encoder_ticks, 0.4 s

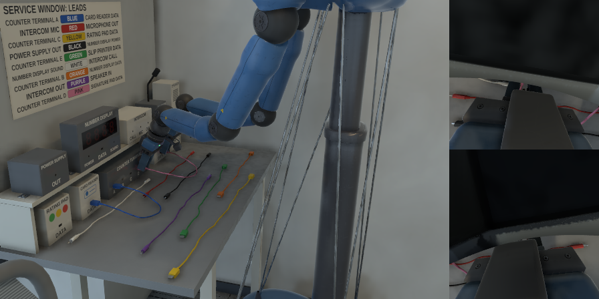R joints 8 9 90 2 -74 -5, 582 -275 51, 42 -2 -91, -5 -100 0, 17. L joints -35 25 66 -13 -70 34, 590 -78 51, 42 -3 -91, -5 -100 1, 19. Torso joints 734. Base. Camera -77 1392 655, 22 -92 -32, -97 -24 1
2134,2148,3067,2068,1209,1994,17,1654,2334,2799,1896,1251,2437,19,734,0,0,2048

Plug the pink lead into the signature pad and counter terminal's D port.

2134,2146,3071,2069,1207,1994,29,1654,2331,2804,1893,1253,2438,29,734,0,0,2048
